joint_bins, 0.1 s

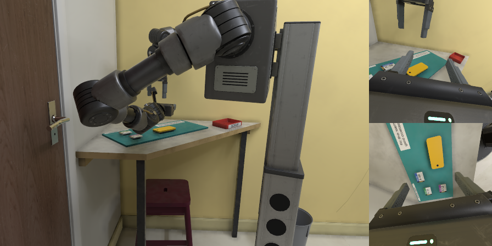R joints 111 36 -116 108 -72 12 94, 508 -277 1058, 0 0 -100, -91 41 0, 110. L joints 60 17 -112 108 28 -9 -128, 404 -154 1026, 19 -98 0, -98 -19 0, 78. Torso joints 817. Base. Camera -55 878 1214, 32 -92 -23, -94 -34 4

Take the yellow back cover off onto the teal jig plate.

125 129 128 129 129 125 129 181 124 126 127 123 129 132 126 181 128 128 128 128
